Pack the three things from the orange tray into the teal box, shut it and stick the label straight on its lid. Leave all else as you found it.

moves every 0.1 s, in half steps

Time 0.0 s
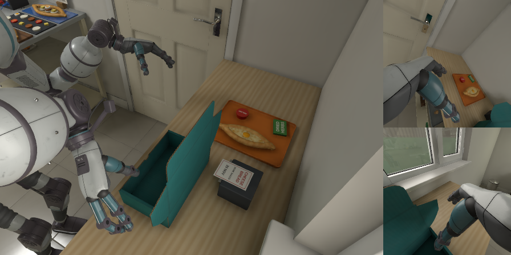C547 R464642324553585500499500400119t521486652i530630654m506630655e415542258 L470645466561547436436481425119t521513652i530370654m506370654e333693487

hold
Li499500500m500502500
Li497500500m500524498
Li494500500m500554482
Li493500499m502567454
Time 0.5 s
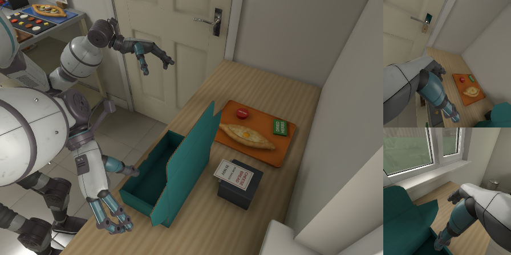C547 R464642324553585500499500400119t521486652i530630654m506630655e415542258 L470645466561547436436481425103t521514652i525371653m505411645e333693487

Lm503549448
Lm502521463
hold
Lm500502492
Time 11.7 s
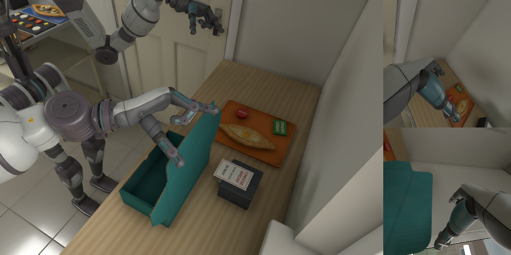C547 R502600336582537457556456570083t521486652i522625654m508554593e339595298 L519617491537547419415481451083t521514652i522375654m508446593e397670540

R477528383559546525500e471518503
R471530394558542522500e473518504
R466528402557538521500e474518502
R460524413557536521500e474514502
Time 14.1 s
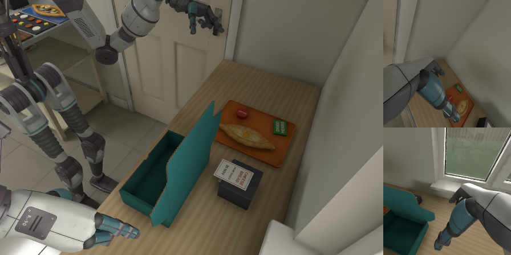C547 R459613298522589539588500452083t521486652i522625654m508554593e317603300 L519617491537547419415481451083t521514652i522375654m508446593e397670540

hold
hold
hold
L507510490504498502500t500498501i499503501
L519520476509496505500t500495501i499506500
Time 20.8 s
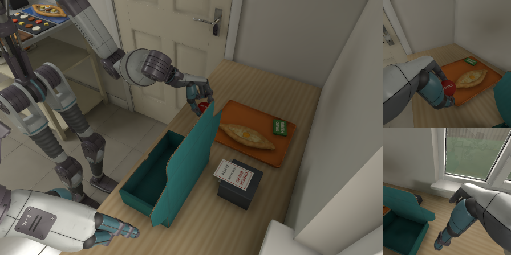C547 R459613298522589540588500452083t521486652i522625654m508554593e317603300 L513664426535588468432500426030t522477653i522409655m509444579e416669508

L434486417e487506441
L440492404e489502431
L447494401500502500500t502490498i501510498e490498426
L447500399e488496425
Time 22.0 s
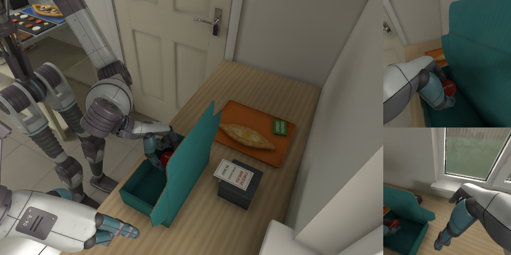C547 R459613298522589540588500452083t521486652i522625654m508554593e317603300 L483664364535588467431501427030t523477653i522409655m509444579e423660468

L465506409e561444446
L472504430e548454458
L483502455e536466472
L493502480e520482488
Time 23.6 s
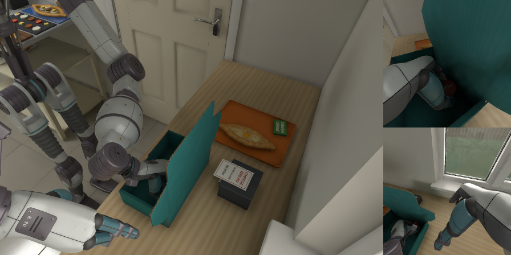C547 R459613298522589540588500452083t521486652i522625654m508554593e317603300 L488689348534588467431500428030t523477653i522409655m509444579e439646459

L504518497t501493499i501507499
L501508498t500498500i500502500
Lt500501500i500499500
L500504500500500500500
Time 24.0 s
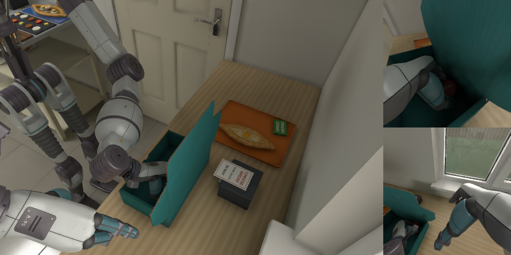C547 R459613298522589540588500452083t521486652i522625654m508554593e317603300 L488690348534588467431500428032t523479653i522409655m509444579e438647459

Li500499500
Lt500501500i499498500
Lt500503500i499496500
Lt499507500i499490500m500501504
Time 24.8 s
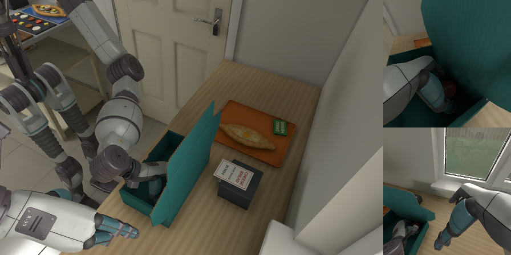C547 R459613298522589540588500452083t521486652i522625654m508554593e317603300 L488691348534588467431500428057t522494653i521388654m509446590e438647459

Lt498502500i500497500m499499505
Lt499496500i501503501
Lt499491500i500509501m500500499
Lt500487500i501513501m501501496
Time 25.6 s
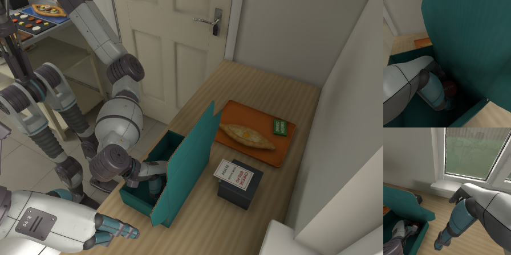C547 R459613298522589540588500452083t521486652i522625654m508554593e317603300 L487690348534588467431500428041t522483653i522398655m509446589e438647459

L490458510t499511500i499491500m500500504
L483440518
L482428529e520494522
L482424538500502500500t500497500i500501500e526494532
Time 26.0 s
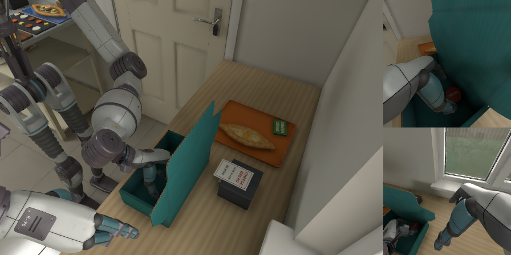C547 R459613298522589540588500452083t521486652i522625654m508554593e317603300 L484677353534588467431500428055t521493653i521390655m509446592e440647462

L493430555500506500500t500495500i500504500e533496552
L508446574500510500500e536502576
L528468592500518500500t500496500i500504500e542504609
L542484604500522500500t500496500i500504500e541502631
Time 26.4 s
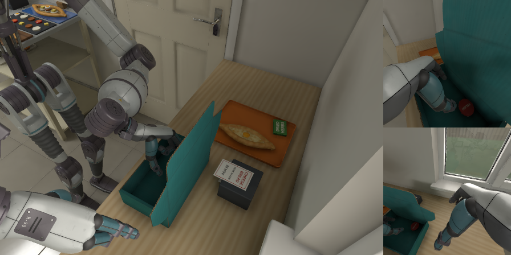C547 R459613297522589540588500452083t521486652i522625654m508554593e317603300 L486667368531588463424500435047t521488653i521395655m509446592e448647478

L551494612500524500500i500504500e540496646
L551496612498526499500i500502500e534486652
L551498609498526499500t500494500i500506500m500500497e526478655
L549496608497526501500t500501500i500501500m500500501e520470654
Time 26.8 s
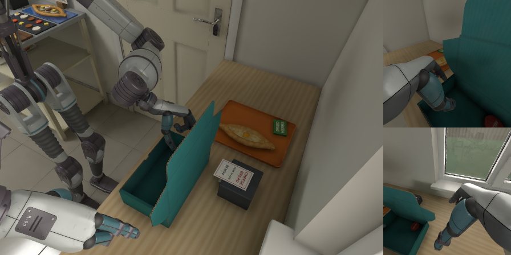C547 R459613298522589540588500452083t521486652i522625654m508554593e317603300 L497666390525587457414500450040t521483653i521400655m509446591e455644508

L551496609497526501500t500497500i500504500m500499500e515462653
L550500611498526499500t500502500i500498500m500500502e508454654
L552496610498526499500e503444651
L551494607498526499500m500500501e497434646
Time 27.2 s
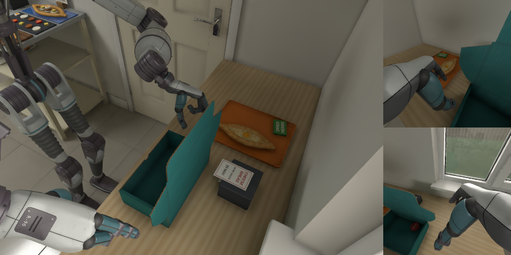C547 R459613298522589540588500452083t521486652i522625654m508554593e317603300 L507665413516586452406499467042t521484653i521399655m509446593e457635539

L553498604497526501500e492430637
L560498596497524501500e490428620
L574502574497522501500e495436586
L590506548498520499500e505448550
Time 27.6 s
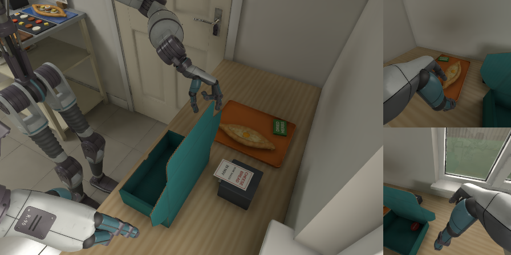C547 R459613298522589540588500452083t521486652i522625654m508554593e317603300 L520665430508586449401499483042t521485653i521399655m509446593e456621563

L607512525498518499500e517464516
L617516511498518499500e523476492
L622512504498516499500e528480477
L621512504498516499500e531482467
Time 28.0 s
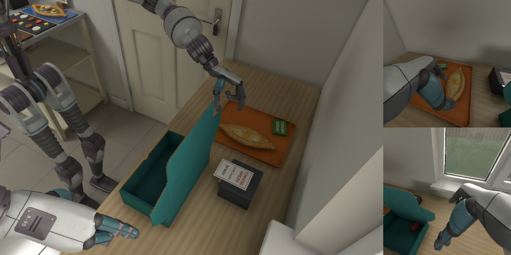C547 R459613298522589540588500452083t521486652i522625654m508554593e317603300 L543668432501585448400499496042t521485653i521399655m509446593e461614563

L618516504498516499500e535484460
L618516504498514499500
L621514504498514499500
L619518503498516499500
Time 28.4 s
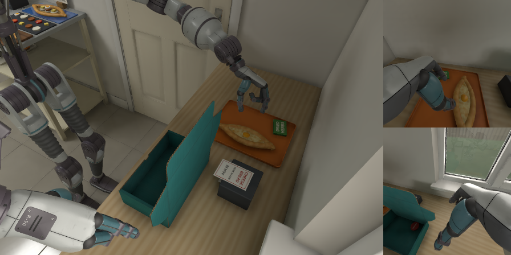C547 R459613298522589540588500452083t521486652i522625654m508554593e317603300 L567671433495585447400499508042t521485653i521399655m509446593e468611554

L620516501498516499500
L617516502498514499500
L610516502499512497500
L601516502501512498500
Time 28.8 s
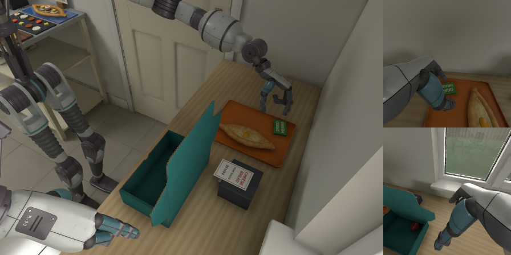C547 R459613298522589540588500452083t521486652i522625654m508554593e317603300 L590674434490584447402500519042t521485653i521399655m509446593e476609536

L578514499501510498500
L555510495500508500500
L527510496
L509504496
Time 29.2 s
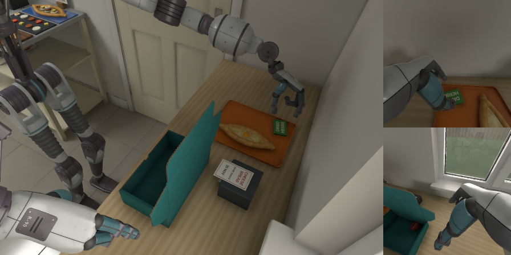C547 R459613297522589540588500452083t521486652i522625654m508554593e317603300 L600675434487584447403499524042t521485653i521399655m509446593e481608517

hold
hold
hold
hold
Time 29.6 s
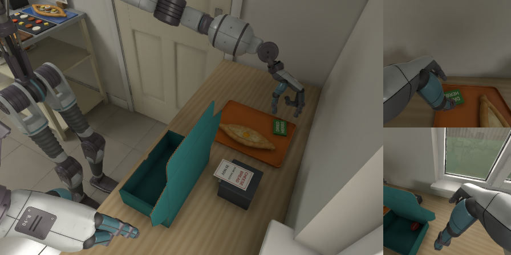C547 R459613298522589540588500452083t521486652i522625654m508554593e317603300 L600675434487584447403500523042t521485653i521399655m509446593e481608517

L499502497
L499502497
hold
L500502500
hold
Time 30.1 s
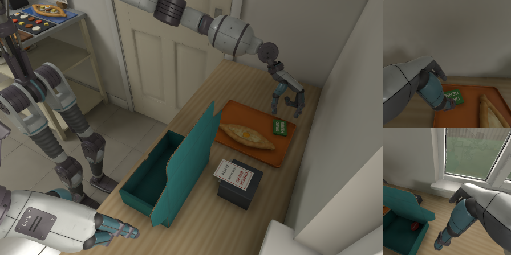C547 R459613298522589540588500452083t521486652i522625654m508554593e317603300 L600675434487584447403500523042t521485653i521399655m509446593e481608516

hold
L497514496t500501500
L495530493
L491548488
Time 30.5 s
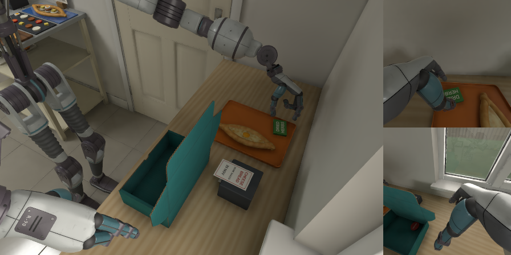C547 R459613298522589540588500452083t521486652i522625654m508554593e317603300 L599680433487584447403499523043t521485653i521399655m509446593e480609515

L492556485
L494554486
L494548486
L496536491
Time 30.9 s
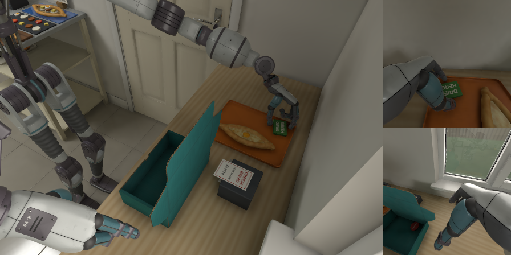C547 R459613298522589540588500452083t521486652i522625654m508554593e317603300 L598690430487584447403500523043t521485653i521399655m509446593e479613507

L497524494
L499514497
Lt499496500i500503500
Lt499493500i500507500
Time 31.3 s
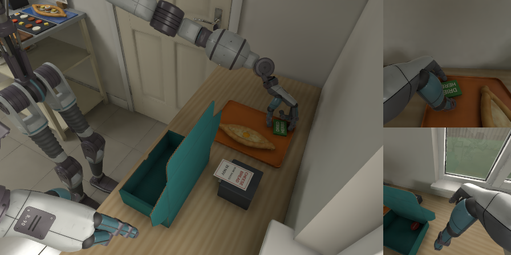C547 R459613298522589540588500452083t521486652i522625654m508554593e317603300 L598690430487584447403500523043t523485653i522399655m509446593e479613503

Lt499490500i500511500
Lt498488500i500512500
Lt498489500i500511500
Lt498498499i500503499
Lt498496499i500506499m500500497
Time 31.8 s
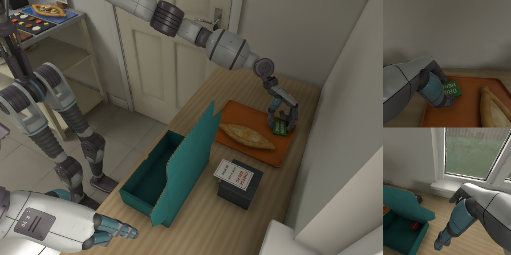C547 R459614298522589540588500452083t521486652i522625654m508554593e317603300 L598691429488584447403500523032t524478654i522406655m509446593e479613503

Lt498493498i501509498m500501496
Lt498492499i501510499
L499512502t498491499i501510499m500500496
Lm500500496
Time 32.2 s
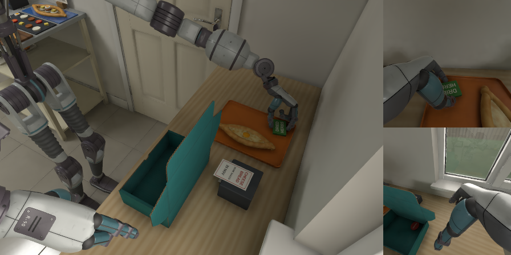C547 R459613298522589540588500452083t521486652i522625654m508554593e317603300 L598691429488584447403500523031t524478653i523408655m509446588e479613503

Lt497491499m500500496
Lt497490499i500510499m500500496
L499506502
L499498502m500500496
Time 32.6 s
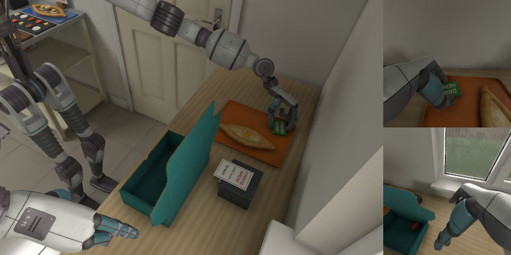C547 R459613298522589540588500452083t521486652i522625654m508554593e317603300 L598691429487584447403500523030t524477653i522408655m509446583e479613504

L499482502e502494535
L495462502m500499497e504488552
L479450500t501489498i502510498m500499498e500488577
L453454500500502500500t501492499i501507499m500499498e491492597
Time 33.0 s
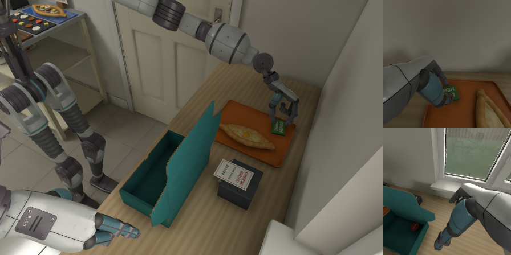C547 R459613298522589540588500452083t521486652i522625654m508554593e317603300 L596683429488584448403500523016t522467652i523418653m509445580e479611514

L425466500500504500500i500505499m500499498e482496613
L409472501500506500500t499505502i499495502m500501513
L434484501m500501514
L470498500
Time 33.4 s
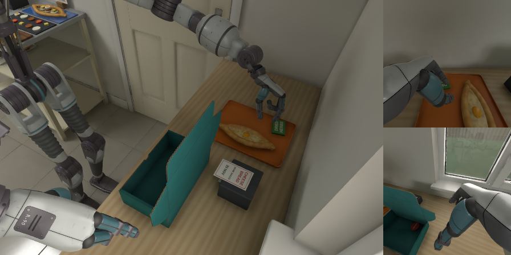C547 R459613298522589540588500452083t521486652i522625654m508554593e317603300 L581678430487585448403501525019t522470653i523415655m509446591e476610535

L496502495499502502500m500500503
Li500499500m500499501
hold
hold
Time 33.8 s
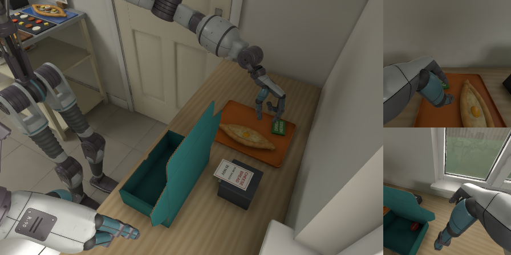C547 R459613297522589540588500452083t521486652i522625654m508554593e317603300 L581679429486585448403500526022t521471654i523413655m509445593e476611535

R499498502 L505498503t500499500i500501500
L515498506t500502500i499498500
L527498510500498500500t500506500i499494500
L536496513t500509500i499491500
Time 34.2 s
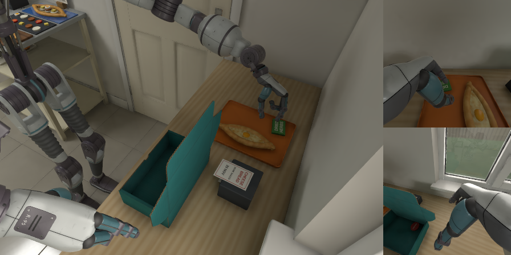C547 R459613298522589540588500452083t521486652i522625654m508554593e317603300 L585678431487584448403500525027t521474654i522410655m509445593e476610533

L544494515500498500500t500511500i499489500
L546494516500498500500t500511499i500489499
L543496516500496500500t500509499
L541496517t500505500
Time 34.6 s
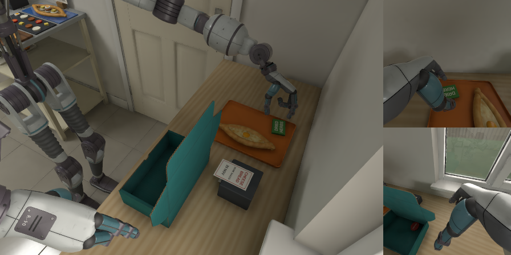C547 R459613298522589540588500452083t521486652i522625654m508554593e317603300 L594676434487584448403500524045t521486653i522398654m509445593e478609526

L533496511i500498500
L521498507500498500500
L510500503
hold
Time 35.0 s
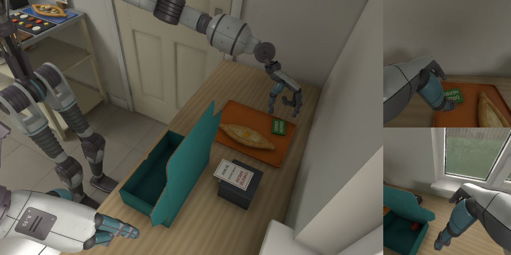C547 R459613298522589540588500452083t521486652i522625654m508554593e317603300 L598676435487584447403500523047t521488654i522396654m509445593e480608521

hold
L499502502
hold
hold
L502500501
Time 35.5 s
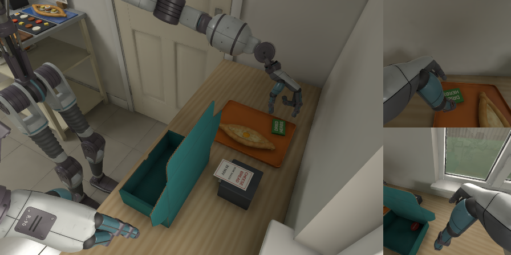C547 R459613298522589540588500452083t521486652i522625654m508554593e317603300 L598676435488584447403500523047t521488654i522396654m509445593e480608521

hold
hold
hold
L498516495500502500500
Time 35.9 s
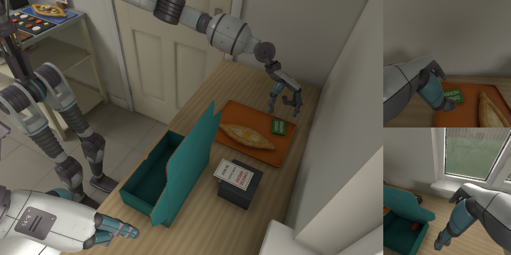C547 R459613298522589540588500452083t521486652i522625654m508554593e317603300 L598676435488584447403500523047t521488654i522396654m509445593e480608521

L498534487500504500500
L497552480500504500500
L498556478500504500500
L498552483
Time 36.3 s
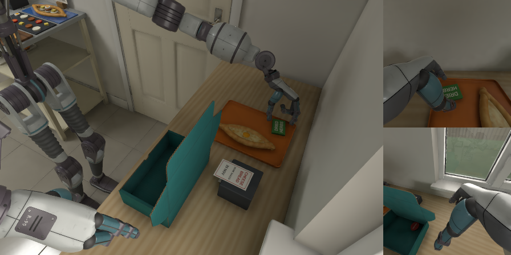C547 R459613298522589540588500452083t521486652i522625654m508554593e317603300 L598686432486584448403500526047t521488654i522396654m509445593e479611512

L498544487
L498532492
L497522494
L498512499
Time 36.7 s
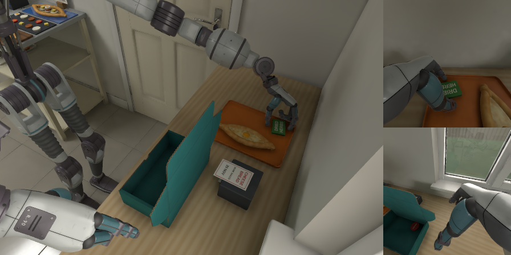C547 R459613298522589540588500452083t521486652i522625654m508554593e317603300 L597690430486584447403500526047t522488654i522396654m509445593e479613505

hold
hold
hold
L499506497t498499499i500502500
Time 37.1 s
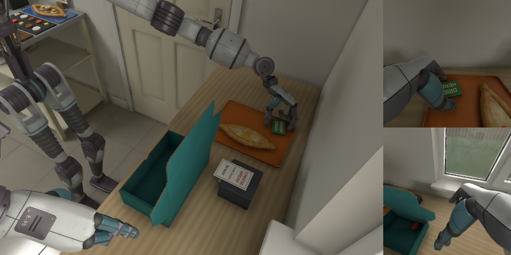C547 R459613298522589540588500452083t521486652i522625654m508554593e317603300 L597691431485584448403499526046t523487654i522396654m509445593e479613505

L500504496502500501500t498495499i500506500
L502504496t499492500i500509500
Lt499489500i500512500
Lt499489500i500512500
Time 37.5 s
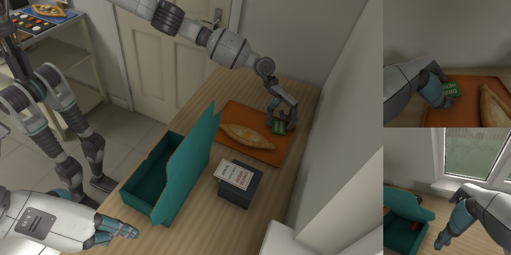C547 R459613298522589540588500452083t521486652i522625654m508554593e317603300 L597690430485584448403499526034t522479653i522405654m509445593e479612504

Lt499490500i500510500
Lt499499500i500502500m500500499
Lt500496499i501505499m500500496
Lt500494499i501507499
L497502501m500500496
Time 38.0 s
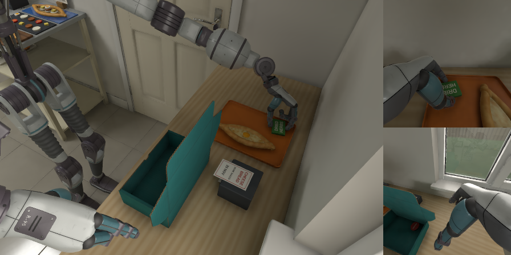C547 R459613298522589540588500452083t521486652i522625654m508554593e317603300 L597691430485584448403499526031t523478653i522407654m509445590e479612504

Lt499490499i500510499m500500496
L500500500i501510499m500500496
R500500500 L500498500
L500494500m500500496
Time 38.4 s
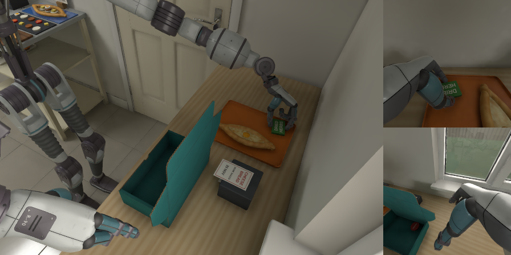C547 R459613298522589540588500452083t521486652i522625654m508554593e317603300 L597690430485584448403499526030t522477653i522408655m509445585e479613505

L500490500
L500484500m500500496
L497482501t500492499i501508499m500500496
L497466501t501492499i501507499e504488539
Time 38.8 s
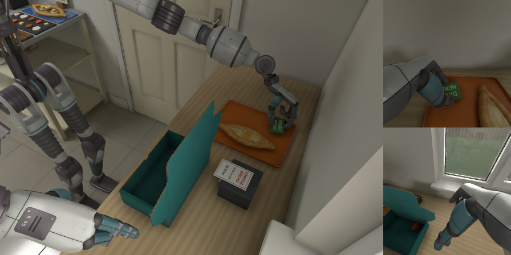C547 R459613298522589540588500452083t521486652i522625654m508554593e317603300 L597687430485584449403499526023t521472653i523414654m509445581e479612508

L490454502i501507499m500499498e505484555
L468452501500502500500t501490499i501508499e498488580
L441460500500504500500
L416470500500506500500t501490498
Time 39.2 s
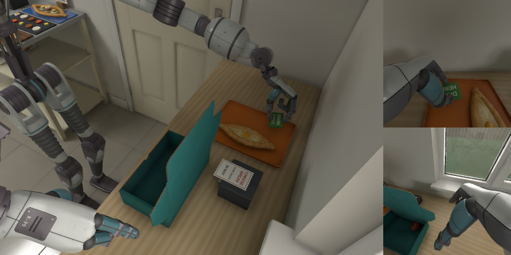C547 R459613298522589540588500452083t521486652i522625654m508554593e317603300 L591679430485585449404499527022t521472653i523414654m509444579e479610524

L399476498500506500500t501492498i500506499
L388480497500506500500t501495499i500504499
L386482496499506502500t501496499i500503499m500501502e473488592
L388480497499508502500t501497500i500502500m500501504
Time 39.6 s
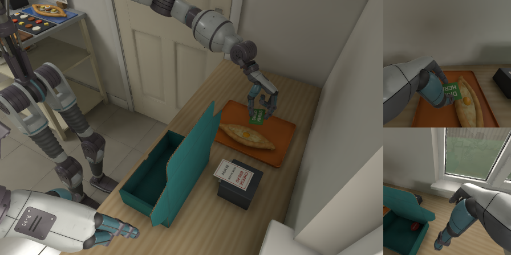C547 R459613298522589540588500452083t521486652i522625654m508554593e317603300 L569674430484585450405500530022t521472653i522414654m509444579e473608546

L390480498499508502500i500502500m500501505
L390482498502508501500t501494499i500505499
L388482497502506501500m500500501
L388480497500506500500t501495499i501504499
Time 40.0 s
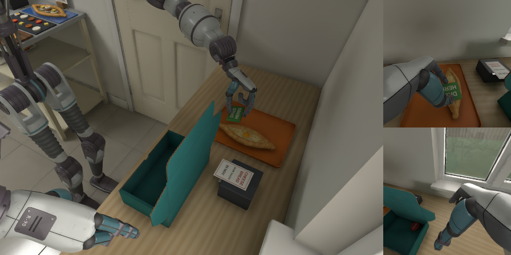C547 R459613298522589540588500452083t521486652i522625654m508554593e317603300 L546670430483586452406500534022t522472653i522414654m509445584e467607560

L390482498500508500500i500503500e474490549
L391482496502508501500t501494499i500504500m500500501e477488542
L394482491502508501500t501493499i501506499m499500500e479492534
L402486475t501495499i501505499m500500499e487504516
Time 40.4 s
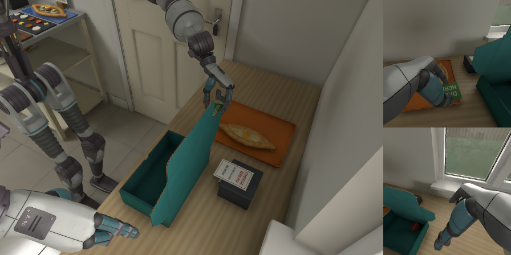C547 R459613298522589540588500452083t521486652i522625654m508554593e317603300 L523666429481586453407500538022t522472653i522413655m509445584e462605569

L414488456502506501500t501496499i501504499m500500499
L429492430502508501500i500502500m500500501
L441494411502510501500t501497500m500500503
L445496400502508501500t501495500i500503500
